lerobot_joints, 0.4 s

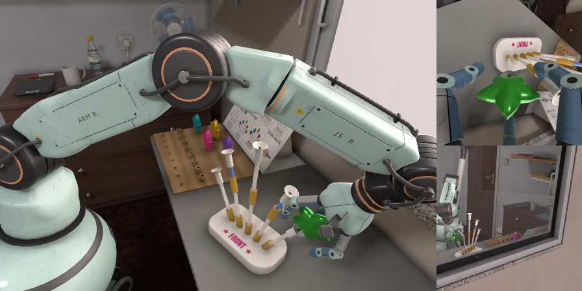R joints 64 51 59 20 93 -122, 275 -463 200, 1 49 -87, 61 69 40, 86, tips 0 -51 146, 44 25 147, -44 26 147. Torso joints 258. Base. Camera -148 -546 652, 66 51 -56, 62 -78 3
{"j1.pos": 64.0, "j2.pos": 51.1, "j3.pos": 59.0, "j4.pos": 20.3, "j5.pos": 93.4, "j6.pos": -121.8, "grip.pos": 61, "thumb_x.pos": 0.0, "thumb_y.pos": -51.5, "thumb_z.pos": 146.4, "index_x.pos": 44.2, "index_y.pos": 25.4, "index_z.pos": 146.8, "middle_x.pos": -43.8, "middle_y.pos": 25.6, "middle_z.pos": 146.9, "t1.pos": 258.0, "forward.pos": 0.0, "left.pos": 0.0, "turn_left.pos": 0.0}

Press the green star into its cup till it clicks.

{"j1.pos": 62.4, "j2.pos": 51.2, "j3.pos": 63.8, "j4.pos": 19.6, "j5.pos": 89.1, "j6.pos": -122.2, "grip.pos": 64, "thumb_x.pos": 0.0, "thumb_y.pos": -53.1, "thumb_z.pos": 146.3, "index_x.pos": 46.5, "index_y.pos": 26.6, "index_z.pos": 146.5, "middle_x.pos": -45.9, "middle_y.pos": 27.0, "middle_z.pos": 146.7, "t1.pos": 258.0, "forward.pos": 0.0, "left.pos": 0.0, "turn_left.pos": 0.0}
